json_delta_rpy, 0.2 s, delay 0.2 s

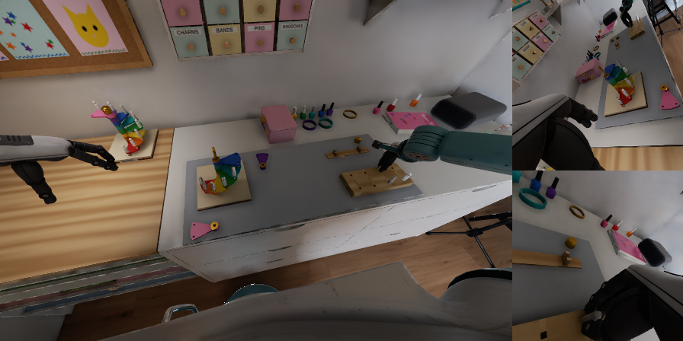R 423 -542 56, -1 0 -100, 64 -76 -1, 7, tips 15 34 125, 24 57 126, 7 56 126. L 416 304 231, 0 0 -100, -58 82 0, 96, tips 15 12 123, 21 -106 124, 4 -106 125. Base. Head -12 52. Camera 131 -16 537, 60 -13 -79, -21 -98 0

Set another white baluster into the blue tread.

{"right": {"grip": 0.00, "thumb": {"thumb_x": 0.0, "thumb_y": 3.3, "thumb_z": -0.7}, "index": {"index_x": 0.2, "index_y": 2.9, "index_z": -0.7}, "middle": {"middle_x": 0.1, "middle_y": 0.9, "middle_z": -0.7}}}
